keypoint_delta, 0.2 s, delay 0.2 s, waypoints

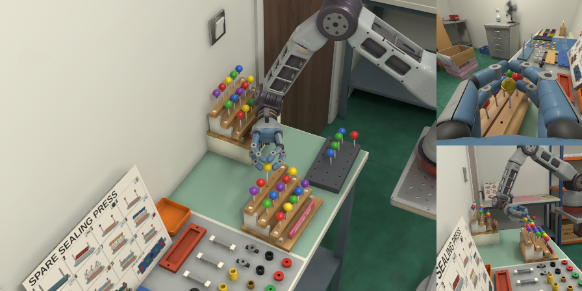R 64 1151 1164, -7 16 -98, -100 0 7, 0, tips 18 -6 146, 18 7 146, -18 18 147, -18 -20 146. Base. Camera 1350, -4 68 73, 100 7 0

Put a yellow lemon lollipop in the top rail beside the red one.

R500504497500503500500503500t500502499i500496498m500495498r500504498 B500500500
